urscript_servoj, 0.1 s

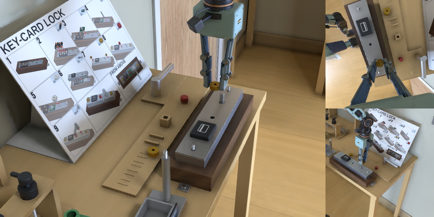R joints 46 30 3 107 -3 43 -118, 371 -323 126, -1 0 -100, 97 -22 -1, 26. Torso joints 368. Base. Camera 282 591 668, 19 -80 -56, -98 -21 -3
servoj([0.8028, 0.5180, 0.0584, 1.8741, -0.0438, 0.7571, -2.0655])
rq_move(207)
set_torso([0.368])
set_base([0.000, 0.000, 0.0000])

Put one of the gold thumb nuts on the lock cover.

servoj([0.9278, 0.5432, 0.1095, 1.8290, -0.0857, 0.7794, -2.3607])
rq_move(223)
